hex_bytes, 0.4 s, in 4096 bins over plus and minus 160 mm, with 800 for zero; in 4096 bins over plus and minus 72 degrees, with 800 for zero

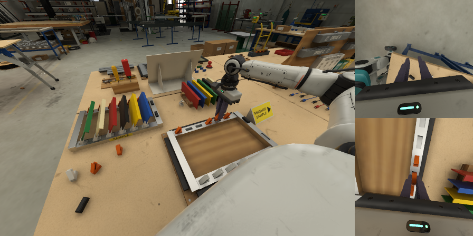R 221 419 468, 1 100 0, -37 0 93, 15. L -470 320 -16, 0 100 0, -74 0 68, 29. Base. Head -34 43. Camera 488, 0 68 73, 100 0 0

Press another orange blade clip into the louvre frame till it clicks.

7F67FC85C800800800FF7800800800800800800C61800800800800800
